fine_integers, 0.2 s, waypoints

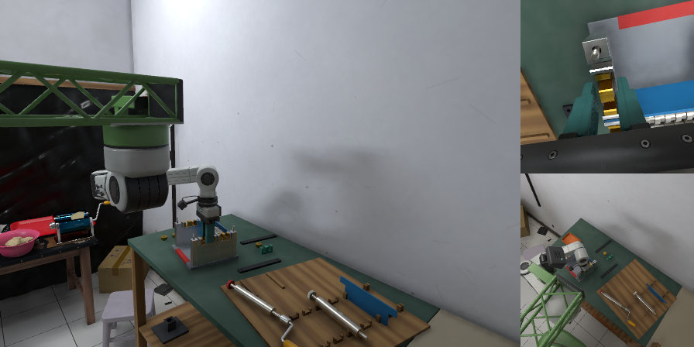R 638 140 105, 0 0 -100, 24 97 0, 26. Base. Camera -2 -701 569, 72 67 -21, 69 -73 4
63791,13984,10533,3837,31165,-40,2585,0,0,0

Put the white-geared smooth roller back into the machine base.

63791,13984,11533,4013,31107,-101,2586,34,-31,-2
